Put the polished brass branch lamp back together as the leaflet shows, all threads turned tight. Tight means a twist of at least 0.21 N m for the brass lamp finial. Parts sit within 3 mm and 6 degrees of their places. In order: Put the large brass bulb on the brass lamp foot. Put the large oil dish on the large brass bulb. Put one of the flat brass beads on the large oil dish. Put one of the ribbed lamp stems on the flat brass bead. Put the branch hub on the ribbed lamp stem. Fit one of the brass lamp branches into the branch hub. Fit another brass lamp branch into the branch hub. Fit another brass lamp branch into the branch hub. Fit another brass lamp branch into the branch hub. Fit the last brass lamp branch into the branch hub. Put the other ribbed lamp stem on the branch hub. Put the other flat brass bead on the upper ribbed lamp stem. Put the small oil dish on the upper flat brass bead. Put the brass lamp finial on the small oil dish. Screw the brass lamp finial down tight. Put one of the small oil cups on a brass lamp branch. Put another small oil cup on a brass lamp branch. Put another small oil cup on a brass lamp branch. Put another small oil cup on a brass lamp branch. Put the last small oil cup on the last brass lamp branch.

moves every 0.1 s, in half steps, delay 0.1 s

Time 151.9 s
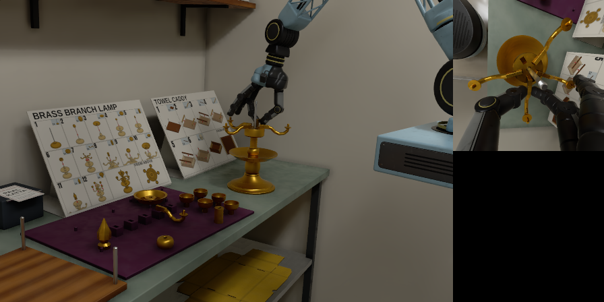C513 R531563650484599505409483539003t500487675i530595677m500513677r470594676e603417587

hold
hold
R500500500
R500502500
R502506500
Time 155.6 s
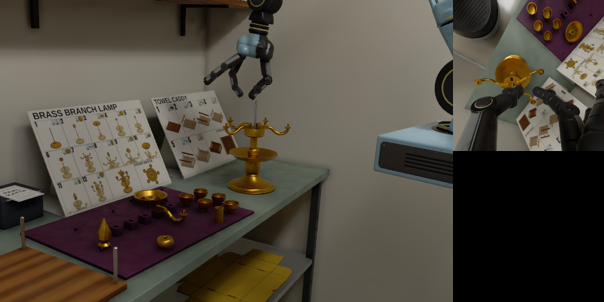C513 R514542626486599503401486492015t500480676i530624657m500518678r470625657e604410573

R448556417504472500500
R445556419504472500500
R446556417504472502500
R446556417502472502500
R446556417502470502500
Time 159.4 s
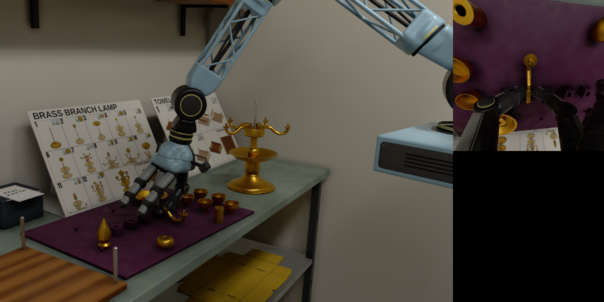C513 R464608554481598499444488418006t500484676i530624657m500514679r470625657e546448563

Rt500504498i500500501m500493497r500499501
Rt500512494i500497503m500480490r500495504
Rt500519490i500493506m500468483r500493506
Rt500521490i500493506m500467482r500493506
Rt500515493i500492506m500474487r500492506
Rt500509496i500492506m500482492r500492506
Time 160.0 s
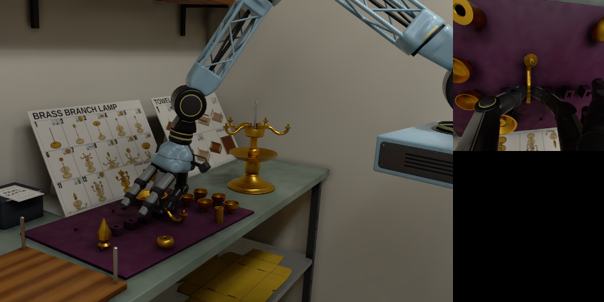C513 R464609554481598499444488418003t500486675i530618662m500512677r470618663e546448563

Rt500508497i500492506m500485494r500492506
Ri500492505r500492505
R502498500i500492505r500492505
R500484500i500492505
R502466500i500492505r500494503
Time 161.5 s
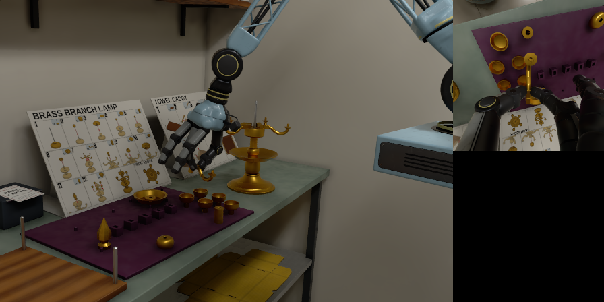C513 R488581578474596502426481435002t500486675i530595676m500511677r470595676e578421571

R575450578498524504500
R575448576498524504500
R577448578498524504500
R575448578500524504500
R575450576499524506500
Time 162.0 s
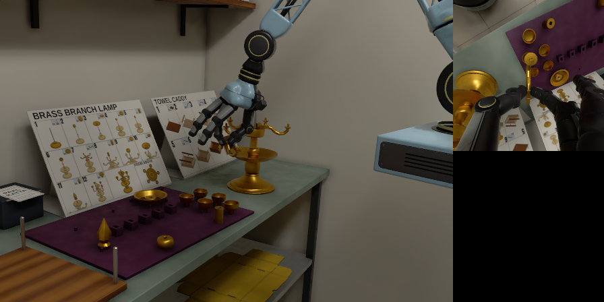C513 R507568598471595506415477452002t500486675i530594676m500511677r470595676e600411573

R575450576499524506500
R577450578500524504500
R573452577500524504500
R561470580500520504500
R546492584500516504500
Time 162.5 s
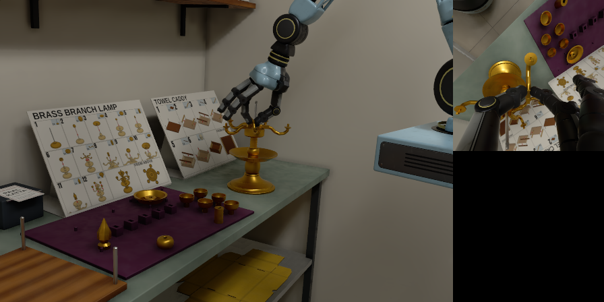C513 R526555617467594513408472471002t500486675i530594676m500511677r470595676e618405572

R522516569500510502500
R505528545
R496522518
hold
hold
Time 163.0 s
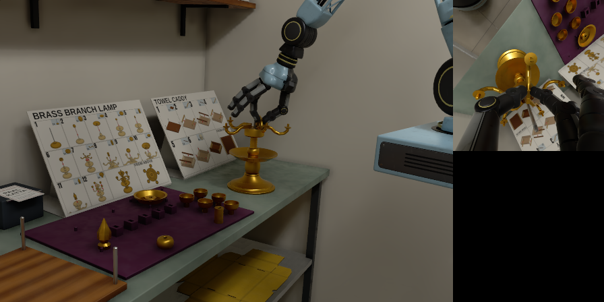C513 R530559630467593514407471477002t500486675i530594676m500511677r470595676e618408579

R502498500
hold
hold
hold
R500502502498498500500
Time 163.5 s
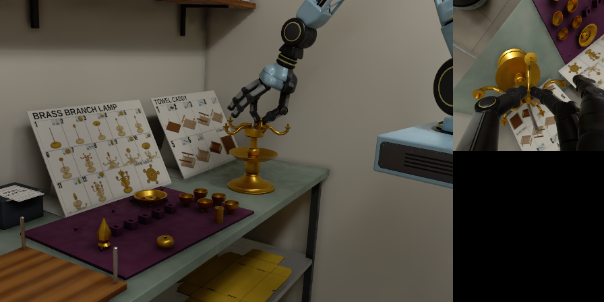C513 R530559630467593515407471477002t500486675i530594676m500511677r470595676e618408579

R497506506496496501500
R499508508494496501500
R497508508494496501500
R498508504
R500508502
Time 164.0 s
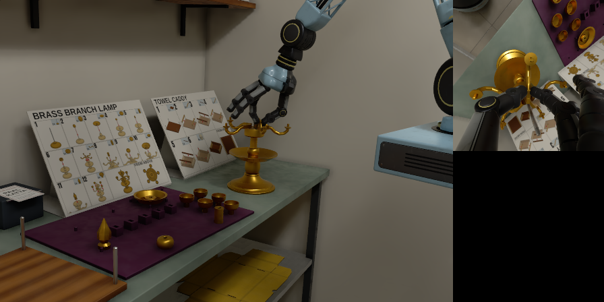C513 R530561631466594510408470475002t500486675i530594676m500511677r470595676e619410584

R502506498
R504504497
R504502497
R504500497
R500498500495500493500
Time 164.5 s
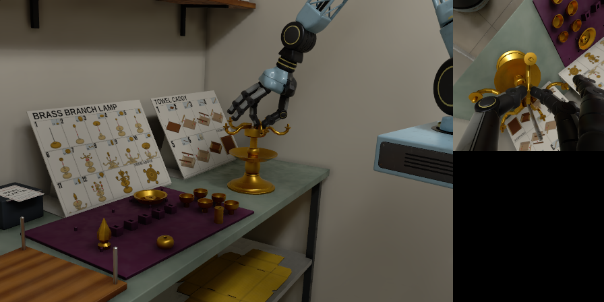C513 R530562631466594510408469475002t500486675i530594676m500512677r470595676e619410585

R496498503490502485500
R491500507485502478500
R489500507485502476500
R489502509485500476500
R489502507487500478500
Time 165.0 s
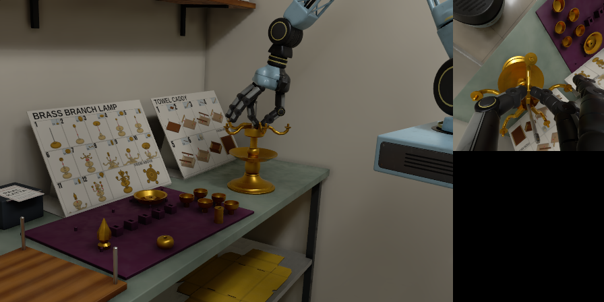C513 R529562632482598499404482479002t500486675i530594676m500511677r470595676e612414588

hold
hold
R502498502
hold
hold
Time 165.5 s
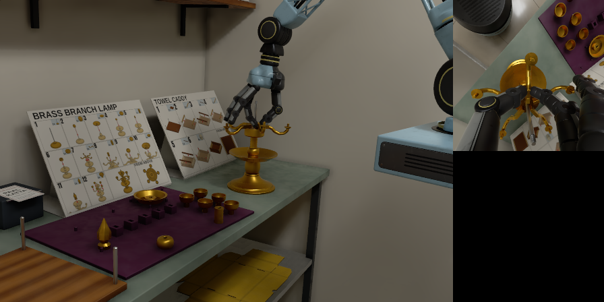C513 R528563632488599496403487479002t500486675i530594676m500511677r470595676e609416590

R500502502
R500506502
R500510502
R500510502502498498500
R500510502
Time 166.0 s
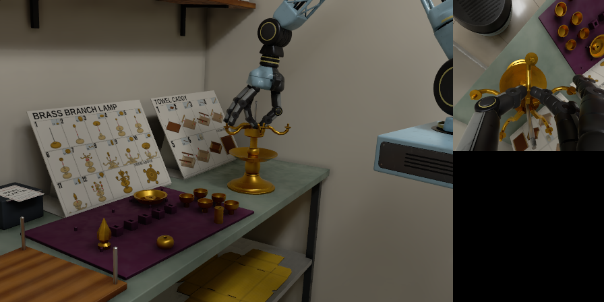C513 R528564632488599496403487479002t500486675i530594676m500511677r470595676e608416591

R500510502502498498500
R500508502
hold
R498502502
hold
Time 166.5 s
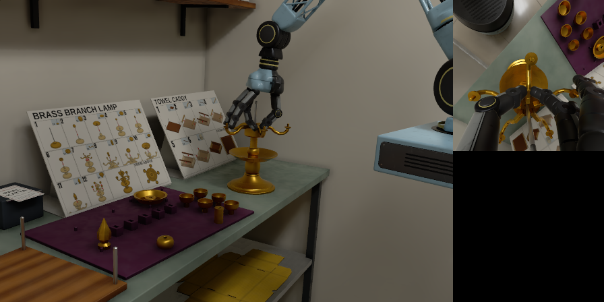C513 R528566632489599497403488478002t500486675i530594676m500511677r470595676e607417591

hold
R498502502500504500500
R496502501500510500500
R492502501500518500500
R490502501502522500500
R492502503502520500500
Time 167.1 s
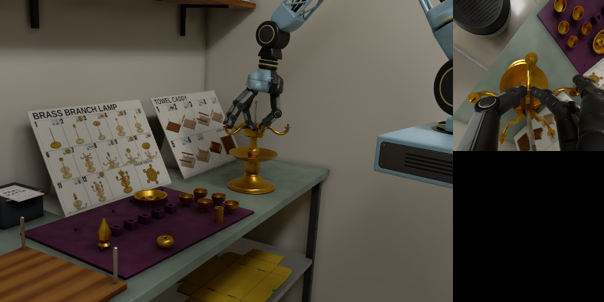C513 R527566632489599498401489488002t500486675i530594676m500511677r470595676e606417589

R492500503500516502500
hold
R498502504500504500500
hold
hold
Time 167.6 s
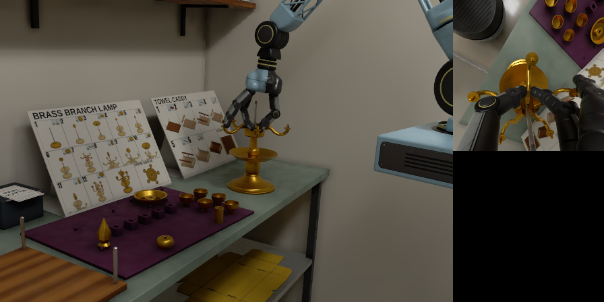C513 R526566631488599499401488496002t500486675i530594676m500511677r470595676e605416588

hold
R500500502t500514494m500479490
Rt500503499m500495498
R500498504t500499500m500501500
hold
R498500502t500499500
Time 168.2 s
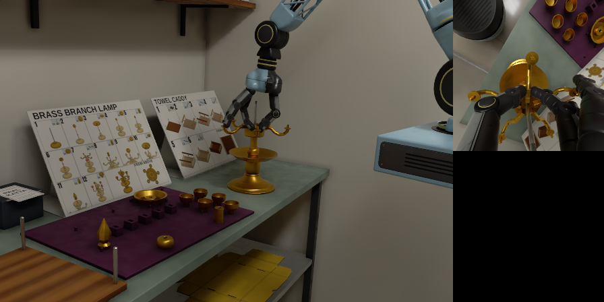C513 R527565632488599499401488496006t500484675i530594676m500513678r470595676e605416588

Rm500500499
Rt500497500m500503500
Rt500496500m500503500
Rt500496499
R500500500t500498500m500500499
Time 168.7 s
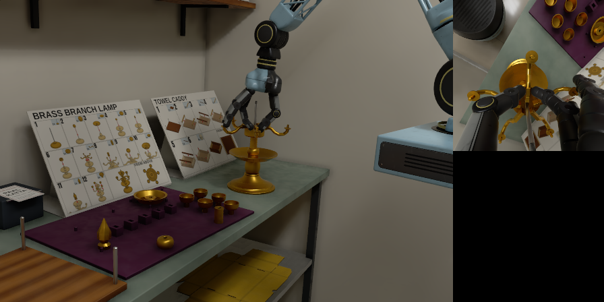C513 R526565632488599499401488496011t500482675i530594676m500516677r470595676e605416588

R500486500t500494500i500509496m500504500r500508496
R500468500t500489501i500517491m500508501r500516491
R500440496t500487501i500517490m500512501r500517490
R497422490500504498500t500491501i500515490m500510501r500516490
R489434462500508498500i500514490r500512491
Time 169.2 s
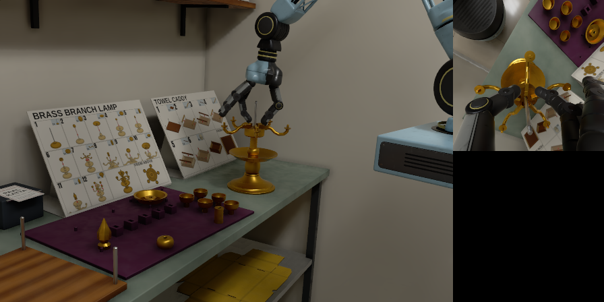C513 R526555631488599500401488496033t500470676i530613667m500526678r470613666e608412582

R477468429500512496500i500511491m500503500r500510492
R469506406499512494500i500507494r500507494
R466528401501510494500r500505496
R470540402499510496500i500502498
R470542402500510496500
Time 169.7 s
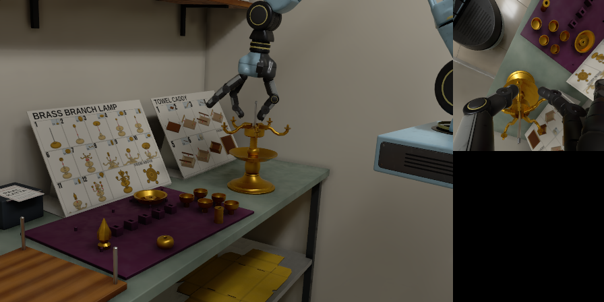C513 R519555610492600501401492506037t500468676i530624658m500529678r470624657e603410572

R470542404500510496500
R468544403500510496500
R470544404498510498500
R470542404498510498500
R470540404498510498500
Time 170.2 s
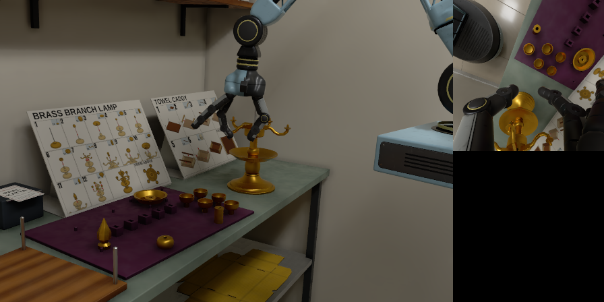C513 R511566585495600501401495516037t500468676i530624657m500529678r470625657e590413565

R468542403500510496500
R470544404500510496500
R469546406499510496500
R473554410498510498500
R474564420498510498500
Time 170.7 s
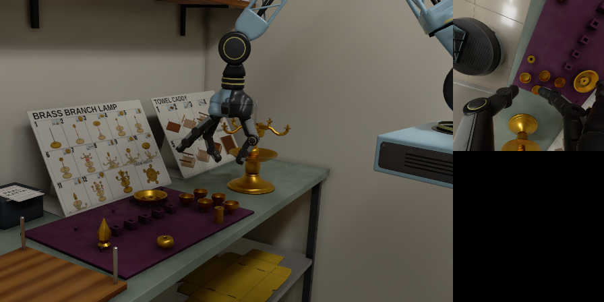C513 R503578561499600500403499525037t500468676i530624657m500529678r470625657e575419557

R481578443500508498500
R490586469500506498500
R497576490
R500556498
R502530500
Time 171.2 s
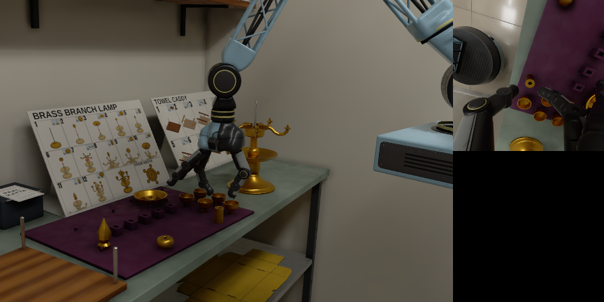C513 R500597553501600500404501529037t500468676i530624657m500529678r470625657e560429553

R502512500
hold
hold
hold
R498518504
R497538508
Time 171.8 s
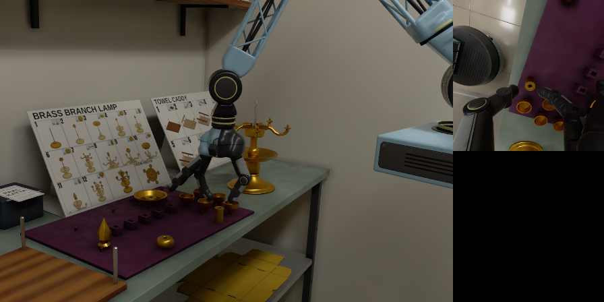C513 R500599553500600500404500529037t500468676i530624657m500529678r470625657e559431553

R497550506
R500544502
R502526500
hold
hold
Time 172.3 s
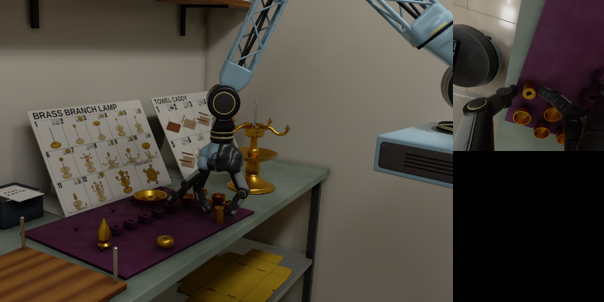C513 R500608554500600500404500529037t500468676i530624657m500529678r470625657e553437554

hold
R500500500
Rt500502500m500498500
Rt500505500m500495500
Rt500509500m500492500
Rt500511500m500490500
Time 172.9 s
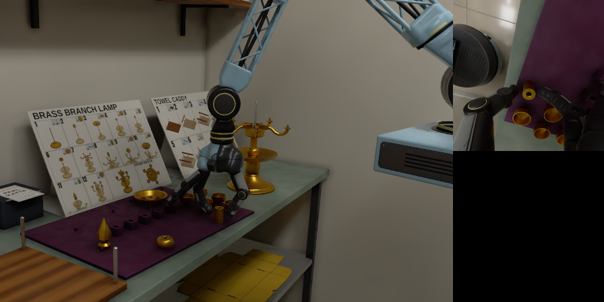C513 R500608554500600500404500529032t500471676i530624657m500526678r470625657e553437554

Rt500511500m500489500
Rt500503499i500499502m500494498r500498502
Rt500508496i500495504m500484493r500494505
Rt500515492i500493506m500474487r500493506
R500496500t500517492i500492506m500474487r500492506
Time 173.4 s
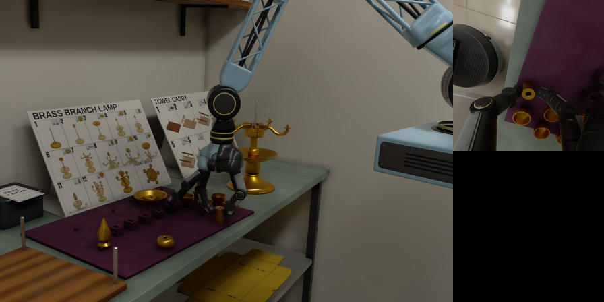C513 R500608554500600500404500529019t500477676i530622659m500520678r470621660e553437554

R500480500t500519493i500492506m500472488r500492506
R502458502i500492506r500492506
R504434515i500492505r500492505
R508416529i500492505m500472487r500492505
R516416554498502500500i500492505r500492505
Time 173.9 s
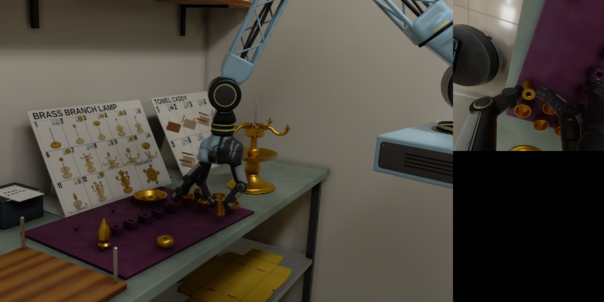C513 R500599556500600501404500529017t500479675i530609668m500520678r470609669e561429555

R523424575i500492505r500492505
R527432590i500492504r500492504
R527432590i500492504r500493503
R525432590500502500500
R525432590i500496502r500497502
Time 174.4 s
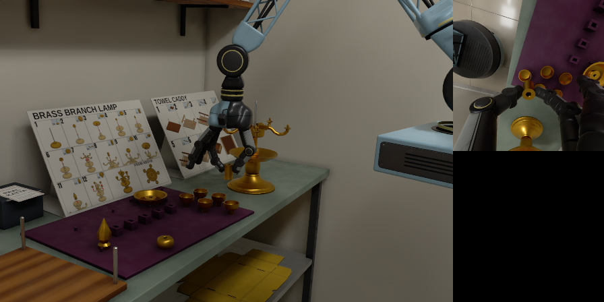C513 R506580575500600500405500530017t500479675i530598675m500520678r470597675e578419564

R525432590500502498500
R527432590
R525432590500502500500
R527434590500502500500
R525432590
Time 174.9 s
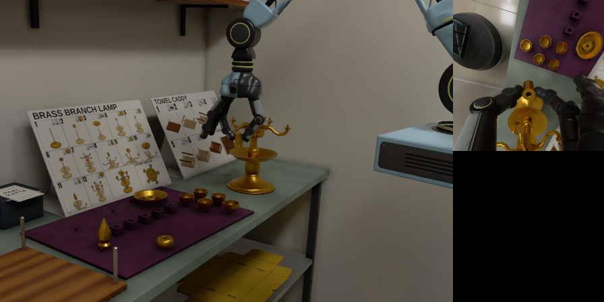C513 R513563598500600500405500531017t500479675i530595676m500520678r470595677e593413569

R525432590500502498500
R525432590
R527434590
R527432590500502500500
R525432590
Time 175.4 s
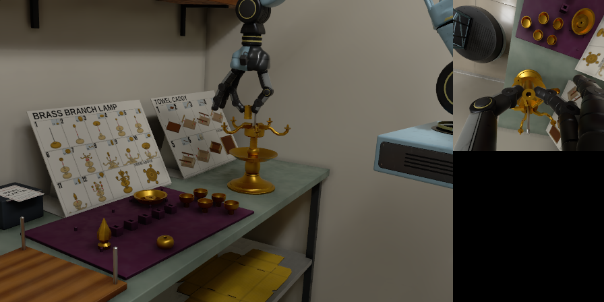C513 R520545621500600500405500532017t500479675i530595676m500520678r470595677e602410572

R526436586
R523446579
R517476560500502498500
R511504538
R504514517
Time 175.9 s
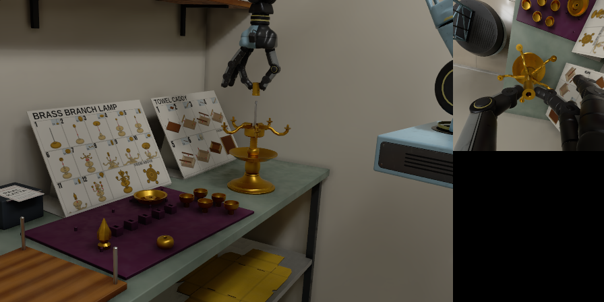C513 R526534640500600500406500534017t500479675i530595676m500520678r470595677e605411576

hold
hold
hold
R500500500
hold
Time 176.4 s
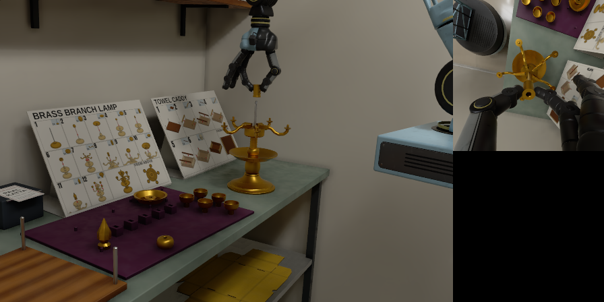C513 R526535641501600500406501534017t500479675i530595676m500520678r470595677e604411577

hold
R500502500502500502500
R500506500
R502508500502500502500
R500508500502500502500
R500508500502500502500
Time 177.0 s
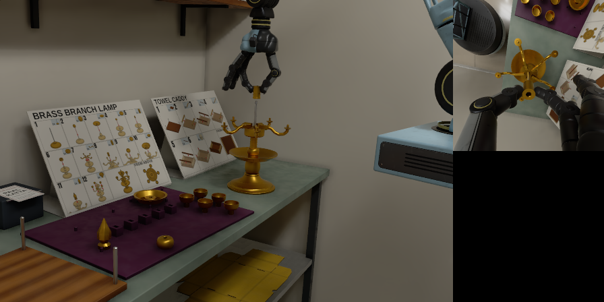C513 R526537641499600501406499534017t500479675i530595676m500520678r470595677e605411577

R500508500502500502500
R500510500
R502510500
R502510500
R500510500
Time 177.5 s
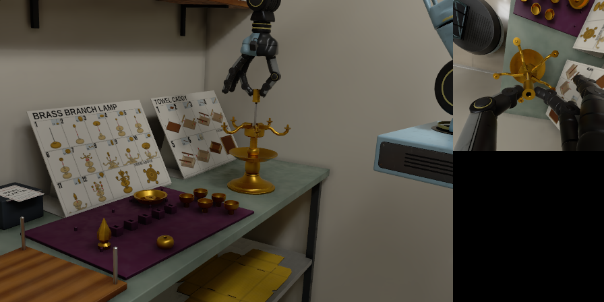C513 R526539641498600502406498534017t500479675i530595676m500520678r470595677e604411577

R500508500
hold
hold
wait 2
R500516498
R500534498
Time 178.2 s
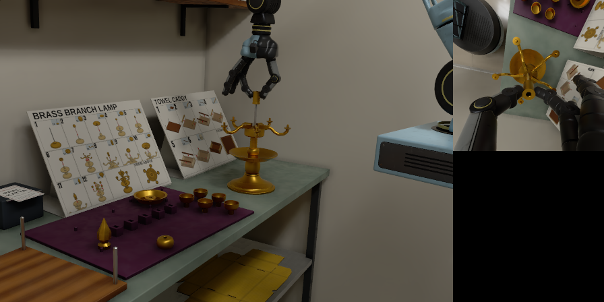C513 R526540641498600502406498534017t500479675i530595676m500520678r470595677e604412578

R500558500e487516527
R500570502
R502568500
R500556498
R500538498
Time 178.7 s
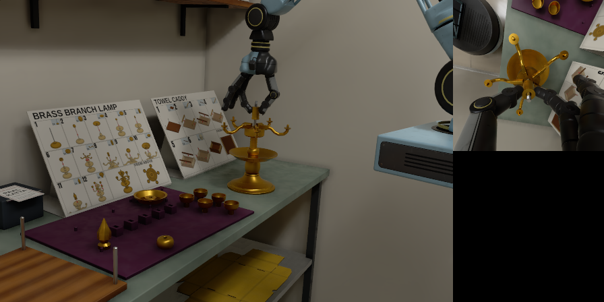C513 R526556641499600502406498534017t500479675i530595676m500520678r470595677e599416584

R500524500
R502512500
hold
hold
R500502500
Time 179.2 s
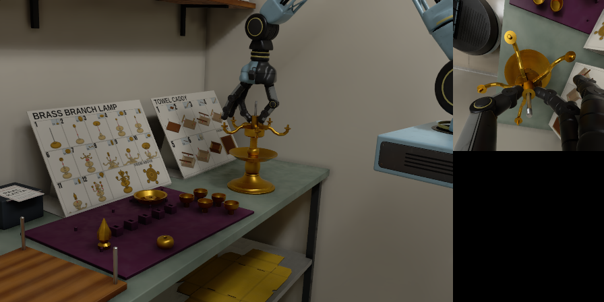C513 R526560641498600502406498534017t500479675i530595676m500520678r470595677e598417585

hold
Rt500509497m500485495
R500500500t500501500m500499500
Rt500499500m500501500
hold
Rt500499499m500500499
hold
Rt500495500i500502499m500504500r500502499
Rt500492500i500515492m500508500r500515491
Ri500520489r500521487
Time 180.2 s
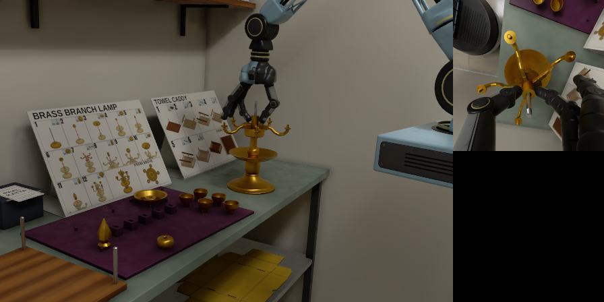C513 R526560641498600502406498534029t500473675i530599674m500525678r470599675e598418585

Rt500498500i500520488m500501500r500520487
R500488500t500497500i500515489m500502500r500514490
R500470500t500495500i500510492m500505500r500510493
R496452487t500491500m500508500r500507495
R490444471i500505496m500507500
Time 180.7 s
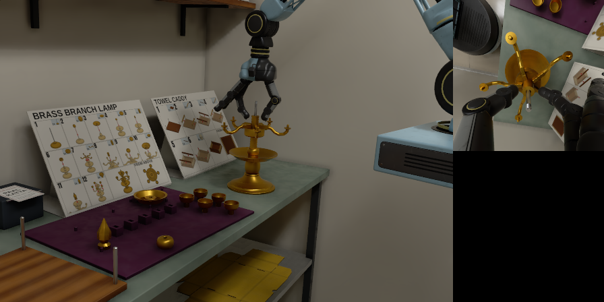C513 R526555640498600502406498534044t500466675i530622660m500533678r470623658e600416583

R477462443r500501499
R466494419500500500500r500501499
R460520402i500502498
R458530400
R458532400500502502500
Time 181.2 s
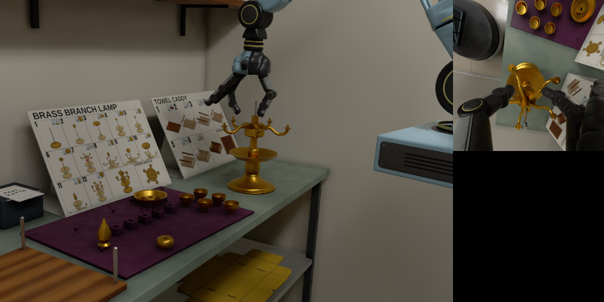C513 R517554621498600502406497534052t500461675i530623659m500537678r470623659e597413574

R458534400
R458534400i500503497
R460532400
R460532400
R460534400
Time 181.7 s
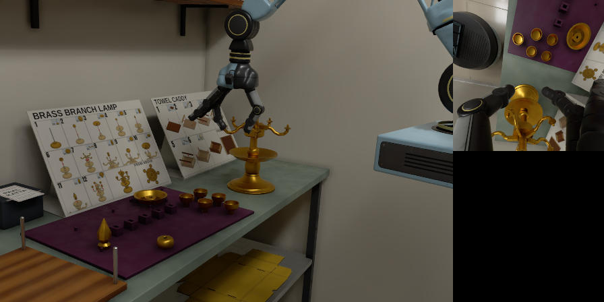C513 R507562595497600502406497535052t500461675i530622659m500537678r470623658e588414567

R458532402
R460532402500502502500
R460532400
R460534400
R458534400
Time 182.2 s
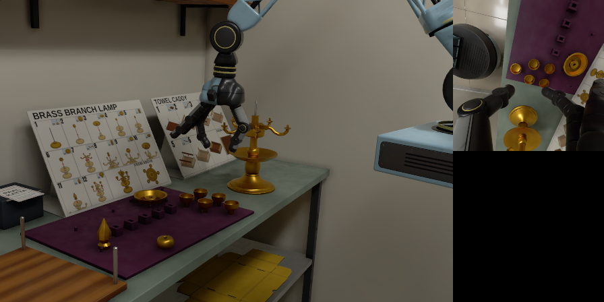C513 R496571570497600502407496536052t500461675i530622659m500537678r470623658e577418558

R458534402
R460532402500500502500
R460532402
R460532400
R458532400500502502500
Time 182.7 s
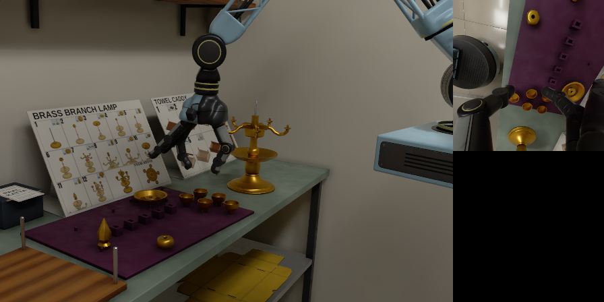C513 R485579545496600502407496536052t500461675i530622659m500537678r470623658e565424547

R460534400
R460532402
R460536402
R460538402500500502500
R466548415
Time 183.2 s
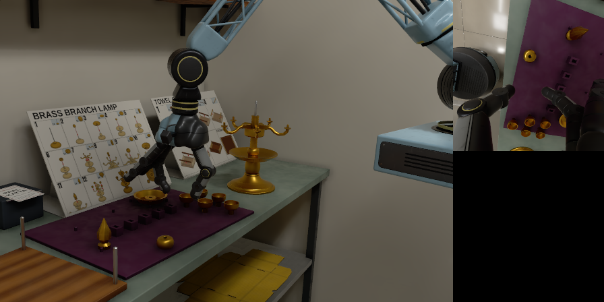C513 R474588520496600502407496537052t500461675i530622659m500537678r470623658e553433533

R474562436e456548466
R484566464
R494558485
R498534498
R502514502
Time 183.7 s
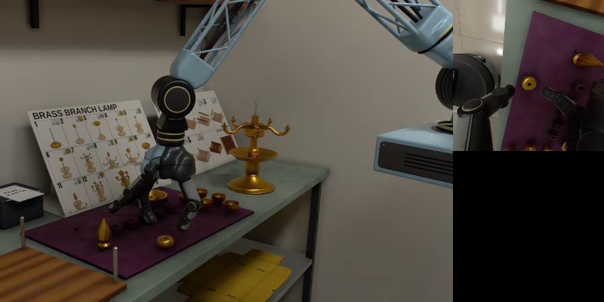C513 R470602510496600502407495537052t500461675i530622659m500537678r470623658e544444527

hold
hold
hold
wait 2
R498512502
R498524504
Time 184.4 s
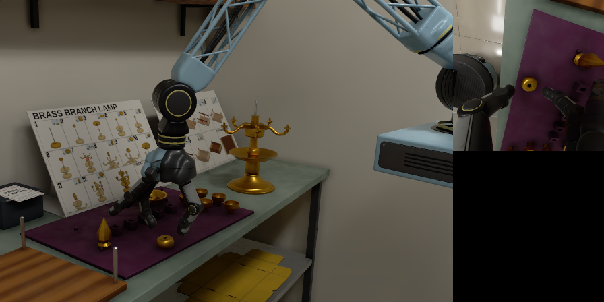C513 R470603511495600502407495537052t500461675i530622659m500537678r470623658e544444527

R498536504
R498540502
R500534502
R502524500
R502510500
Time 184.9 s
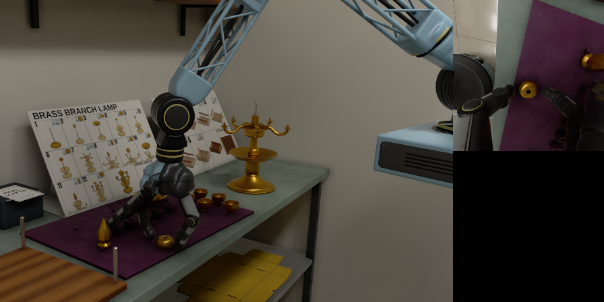C513 R470611511496600502407495537052t500461675i530622659m500537678r470623658e540450526

hold
R500500500
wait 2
Rt500503500i500502498m500497500
Rt500506500m500493500
Rt500509500m500490500
